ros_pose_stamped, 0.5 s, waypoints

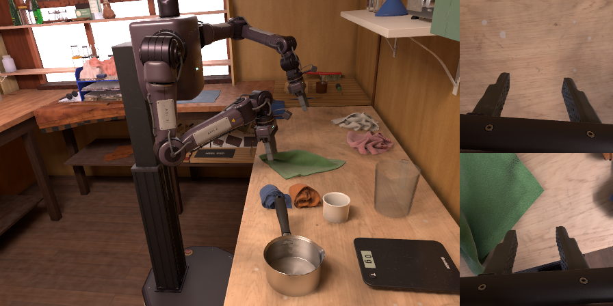R 396 -84 976, 17 -4 -98, -26 -97 -1, 45. L 546 282 1041, 33 -7 -94, -19 -98 0, 61. Base. Camera 408 -1233 1514, -13 90 -42, 99 11 -7
right_pose: {position: {x: 0.3958, y: -0.0836, z: 0.9759}, orientation: {x: 0.988, y: -0.130, z: 0.088, w: 0.009}}
right_gripper: {position: 0.0450}
left_pose: {position: {x: 0.5458, y: 0.2824, z: 1.0410}, orientation: {x: 0.981, y: -0.092, z: 0.172, w: 0.017}}
left_gripper: {position: 0.0613}
base: {forward: 0.0000, left: 0.0000, turn_left: 0.000}

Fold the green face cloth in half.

right_pose: {position: {x: 0.4254, y: -0.0865, z: 0.9600}, orientation: {x: 0.986, y: -0.155, z: 0.060, w: 0.009}}
left_pose: {position: {x: 0.5918, y: 0.1811, z: 1.0132}, orientation: {x: 0.951, y: -0.264, z: 0.153, w: 0.042}}
left_gripper: {position: 0.0533}
base: {forward: 0.0000, left: 0.0002, turn_left: 0.000}
